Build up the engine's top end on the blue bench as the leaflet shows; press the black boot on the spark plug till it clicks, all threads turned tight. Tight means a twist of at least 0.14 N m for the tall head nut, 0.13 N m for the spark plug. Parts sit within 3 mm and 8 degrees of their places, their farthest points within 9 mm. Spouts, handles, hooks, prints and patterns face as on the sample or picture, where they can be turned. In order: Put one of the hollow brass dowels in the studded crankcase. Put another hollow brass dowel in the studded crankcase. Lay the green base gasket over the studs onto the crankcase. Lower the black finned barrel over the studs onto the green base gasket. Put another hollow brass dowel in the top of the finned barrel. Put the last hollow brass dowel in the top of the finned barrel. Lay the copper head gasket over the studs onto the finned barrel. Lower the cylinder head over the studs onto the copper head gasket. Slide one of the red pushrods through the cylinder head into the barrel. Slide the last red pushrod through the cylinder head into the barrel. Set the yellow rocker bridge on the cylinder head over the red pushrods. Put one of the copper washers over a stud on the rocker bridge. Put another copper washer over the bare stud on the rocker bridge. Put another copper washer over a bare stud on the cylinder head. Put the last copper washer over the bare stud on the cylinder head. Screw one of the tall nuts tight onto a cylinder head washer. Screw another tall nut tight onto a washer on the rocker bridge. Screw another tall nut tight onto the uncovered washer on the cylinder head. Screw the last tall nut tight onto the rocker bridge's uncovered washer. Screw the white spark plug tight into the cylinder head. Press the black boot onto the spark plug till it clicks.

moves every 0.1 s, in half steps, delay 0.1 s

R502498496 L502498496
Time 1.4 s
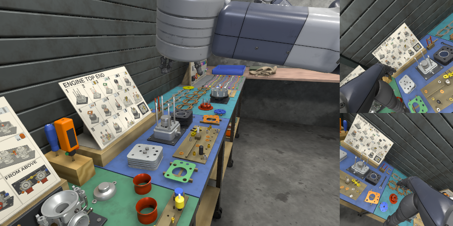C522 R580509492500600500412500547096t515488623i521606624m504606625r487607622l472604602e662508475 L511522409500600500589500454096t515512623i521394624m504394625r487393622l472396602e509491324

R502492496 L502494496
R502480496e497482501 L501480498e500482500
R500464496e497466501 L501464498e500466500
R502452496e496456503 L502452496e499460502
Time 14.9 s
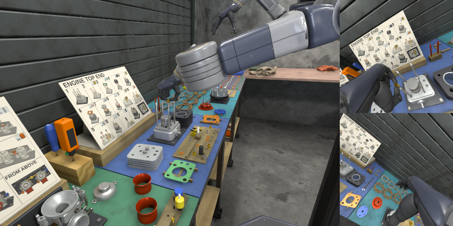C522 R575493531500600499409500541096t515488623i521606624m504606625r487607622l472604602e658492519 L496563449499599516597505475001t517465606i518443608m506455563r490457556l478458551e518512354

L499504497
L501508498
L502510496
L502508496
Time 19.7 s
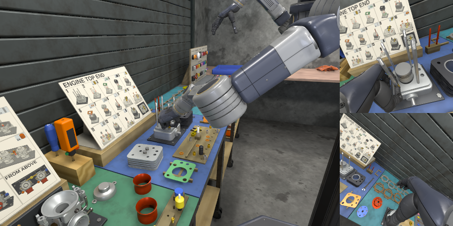C522 R575493531500600500409500541096t515488623i521606624m504606625r487607622l472604602e658492519 L496595449503595532597505476001t519465607i519443608m506455563r490457556l478459551e528531349

L501522498
L501522498
L501520498
L501524498
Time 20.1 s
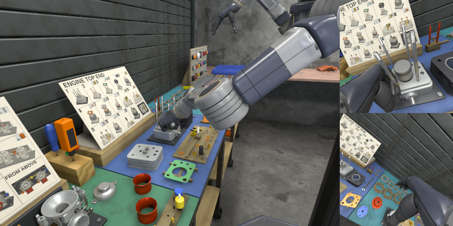C522 R575493531500600500409500541096t515488623i521606624m504606625r487607622l472604602e658492519 L496597449503595532597505476001t519465606i519443608m506455563r490457556l478459551e529532349

hold
hold
L501510498501500494500t501481489i504518489
L499498497501500489500t500493497i501507497e491488496
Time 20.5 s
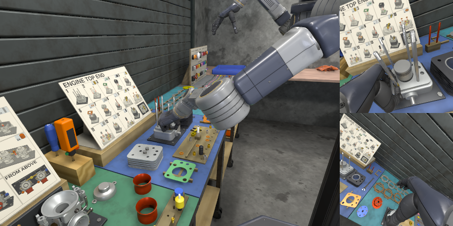C522 R575493531500600500409500541096t515488623i521606624m504606625r487607622l472604602e658492519 L496598449504594533597504476001t519465606i519443608m506455563r490457556l478459551e529532350

L500492496502500492500t500501500i500499500
L502486496t500502500i500498500
L502478496t500504500i500496500
L503474499
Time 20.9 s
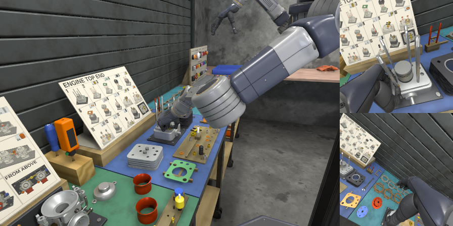C522 R575493531500600499409500541096t515488623i521606624m504606625r487607622l472604602e658492519 L496596449509594533597500476004t519467606i518442608m506455563r490457556l478459551e528531348

L503478499t499500500i500497500m500501504r500501502l500501501
L501482498t499499500m500501506r500502506l501502505
Lr500501505l500501504
L501496498t499500500i499499500m500500506r500501503l500501503
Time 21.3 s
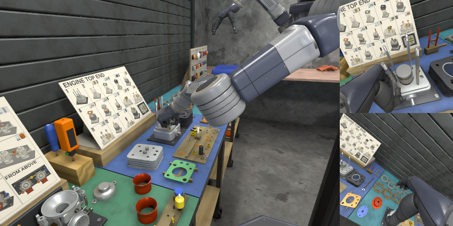C522 R575493531500600500409500541096t515488623i521606624m504606625r487607622l472604602e658492519 L496592449508594533597500476006t518468606i518439608m506456567r490459560l478460554e527529348

Lm500500506r500500502l500500502
Lr500500502
Lt500496500i501505500m500500503r500501505l501501504
Lt500495500
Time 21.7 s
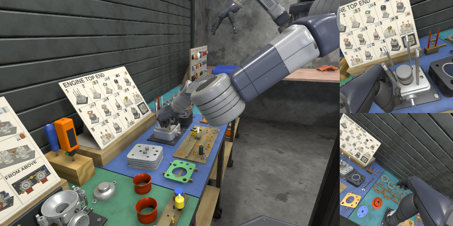C522 R575493531500600499409500541096t515488623i521606624m504606625r487607622l472604602e658492519 L496591449508594533597500476006t518468606i518438608m506456573r490459563l478460557e527529348

Li501505500
Li501505500
Lt500503500i500505500
Li500503500
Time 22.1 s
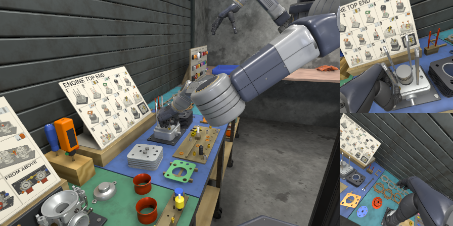C522 R575493531500600499409500541096t515488623i521606624m504606625r487607622l472604602e658492519 L496591449508594533597500476000t518464607i519444608m506456574r490460566l479461560e527529348

Lt500499498i500503497r500500499l500499499
Lt500494497i501505496m500500497r500500497l500500498
Lt501491495i502508494l501500497
Lt501493496m500500497r500500497l501499497
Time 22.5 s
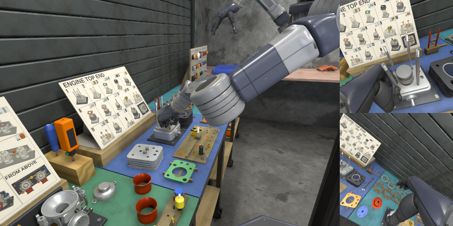C522 R575493531500600499409500541096t515488623i521606624m504606625r487607622l472604602e658492519 L496592449508594533597500476000t517464605i519445607m507456573r490460565l479461558e527529348

Lt501492497i501509495m500500497r500500497l501499497
Li501509495m500500497r500500497
L504500497m500500497r500500497l500500498
L504506497m500500497r500500497l500500498
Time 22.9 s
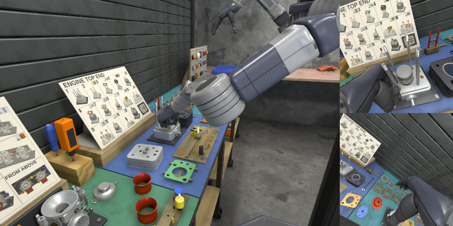C522 R575493531500600499409500541096t515488623i521606624m504606625r487607622l472604602e658492519 L496592449508594533597500476000t517464605i519445608m507456569r490460561l479460555e527529348

L504514497m500500497l500500498
L504520497m500500497r500499497l500499498e501502507
L504526497
L503528499i502509496m500499498l500499499
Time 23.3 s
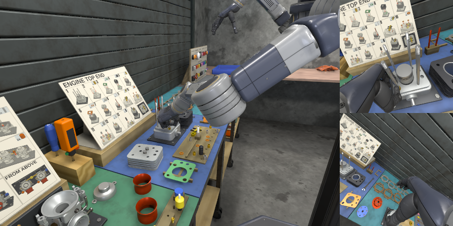C522 R575493531500600500409500541096t515488623i521606624m504606625r487607622l472604602e658492519 L496593449508594534597500476000t517464605i519445607m507456565r490460558l479460552e527529348

L504528500
L504526500m500499498r499499499l500499499
L504528500
L504534500
